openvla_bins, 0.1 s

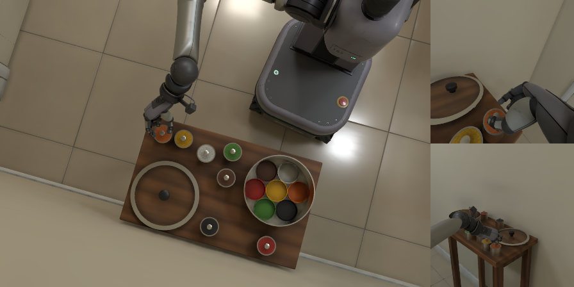R -149 -32 1320, 12 69 72, -98 20 -2, 17, tips 13 19 104, 13 60 106, 5 37 62, -8 34 56. Base. Camera 1388, 0 -11 -99

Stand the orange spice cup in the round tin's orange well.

128 129 133 128 128 128 45 128 131 128 128 125 128 128 128 128 128 128 128 128 128 128
